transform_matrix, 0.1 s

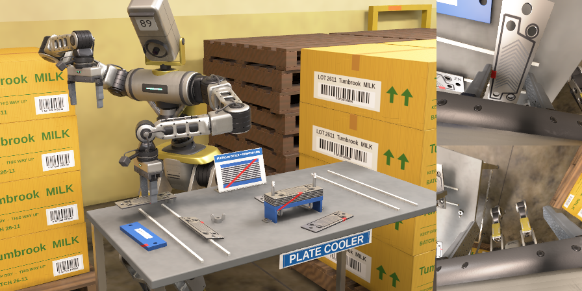R 397 -68 328, 0 0 -100, 0 -100 0, 110. L 459 229 66, 0 0 -100, -46 -89 0, 57. Base. Camera 1770 1291 658, -82 -51 -25, -52 85 -2
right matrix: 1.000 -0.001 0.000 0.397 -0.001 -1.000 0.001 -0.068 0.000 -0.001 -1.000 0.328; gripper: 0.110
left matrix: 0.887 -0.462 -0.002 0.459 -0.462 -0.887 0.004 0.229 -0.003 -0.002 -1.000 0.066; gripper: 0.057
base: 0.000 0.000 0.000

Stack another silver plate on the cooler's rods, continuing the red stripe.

left matrix: 0.887 -0.462 -0.001 0.444 -0.462 -0.887 0.003 0.255 -0.002 -0.002 -1.000 0.079; gripper: 0.039
